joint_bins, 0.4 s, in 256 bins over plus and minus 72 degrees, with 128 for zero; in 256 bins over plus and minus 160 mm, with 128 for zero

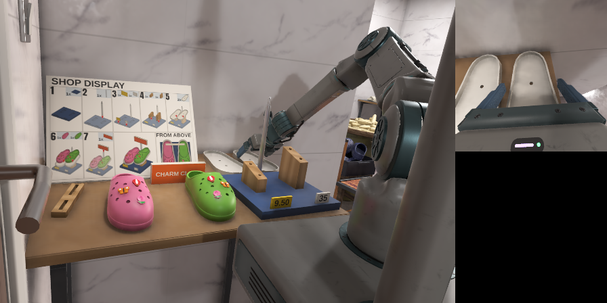R joints 36 64 36 86 37 -12 105, 789 -110 836, 74 6 -67, 8 -100 1, 110. Torso joints 525. Camera -249 419 1159, 89 -36 -27, -35 -93 11

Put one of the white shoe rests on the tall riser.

123 133 124 119 130 131 127 255 128
